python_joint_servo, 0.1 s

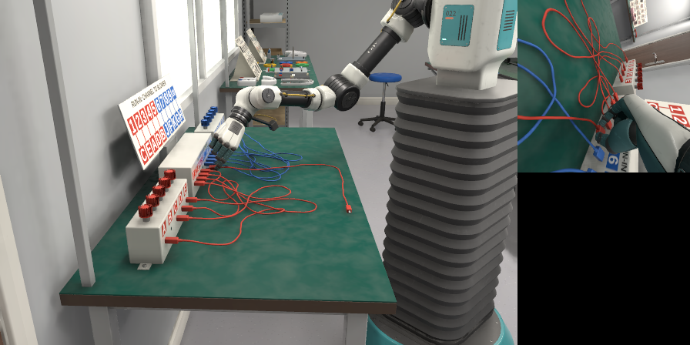R joints 27 23 71 37 -54 -69, 611 -414 49, 38 -38 -84, 69 72 -1, 2, tips 14 36 124, 17 61 126, 7 45 63, -11 43 56, -22 42 51. Torso joints 387. Base. Camera 1369 654 507, -61 -71 -35, -76 66 -1
arm.servo_j([0.480, 0.406, 1.245, 0.643, -0.945, -1.200])
arm.gripper.move(0.002)
arm.move_thumb(0.014, 0.036, 0.124)
arm.move_index(0.017, 0.061, 0.126)
arm.move_middle(0.007, 0.045, 0.063)
arm.move_ring(-0.011, 0.043, 0.056)
arm.move_little(-0.022, 0.042, 0.051)
torso.move(0.387)
base.move(0.000, 0.000, 0.000)

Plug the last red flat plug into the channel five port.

arm.servo_j([0.479, 0.405, 1.245, 0.641, -0.943, -1.199])
arm.gripper.move(0.000)
arm.move_thumb(0.016, 0.048, 0.120)
arm.move_index(0.018, 0.049, 0.122)
arm.move_middle(0.007, 0.045, 0.062)
arm.move_ring(-0.010, 0.043, 0.056)
arm.move_little(-0.021, 0.041, 0.051)
